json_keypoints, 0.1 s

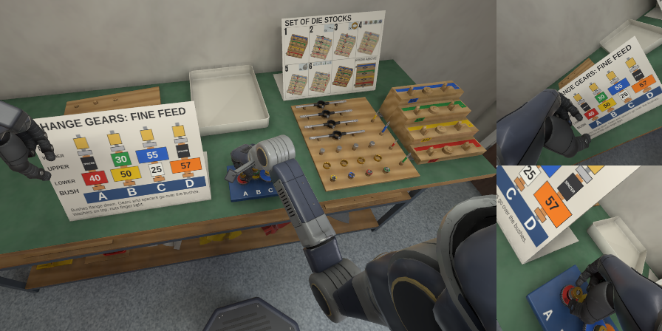R 506 -103 60, -1 -1 -100, 93 36 -2, 14, tips 14 27 124, 16 68 126, 7 43 74, -10 40 66, -22 39 59. L 422 259 348, 0 0 -100, -100 0 0, 14, tips 15 -27 124, 15 -67 126, 7 -44 74, -10 -40 66, -21 -39 59. Base. Head -14 54. Camera 103 -17 683, 56 -14 -81, -25 -97 0
{"right": {"points": [507.9, -101.4, 179.8, 490.5, -108.8, 60.1, 522.2, -96.6, 59.6], "thumb": [14.3, 26.5, 123.8], "index": [15.6, 67.7, 125.8], "middle": [6.5, 43.4, 73.8], "ring": [-9.9, 40.5, 65.7], "little": [-21.6, 39.1, 59.3]}, "left": {"points": [422.5, 258.3, 467.7, 405.5, 258.7, 347.7, 439.3, 258.8, 347.7], "thumb": [15.2, -26.7, 124.4], "index": [15.2, -67.4, 125.5], "middle": [6.5, -43.7, 73.8], "ring": [-9.8, -40.0, 66.0], "little": [-21.0, -38.5, 59.5]}, "base": [0.0, 0.0, 0.000], "head": [-0.249, 0.950]}

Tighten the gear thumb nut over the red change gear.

{"right": {"points": [508.4, -101.6, 180.2, 495.6, -114.7, 60.4, 519.0, -90.2, 60.1], "thumb": [14.3, 26.2, 123.9], "index": [15.5, 67.6, 125.7], "middle": [6.5, 43.5, 74.0], "ring": [-9.9, 40.5, 64.9], "little": [-21.4, 39.2, 59.1]}, "left": {"points": [422.4, 257.9, 467.7, 405.6, 258.5, 347.7, 439.1, 258.6, 347.7], "thumb": [15.1, -26.8, 124.4], "index": [15.1, -66.8, 125.5], "middle": [6.4, -43.0, 73.8], "ring": [-9.9, -40.4, 65.8], "little": [-21.4, -39.0, 58.7]}}
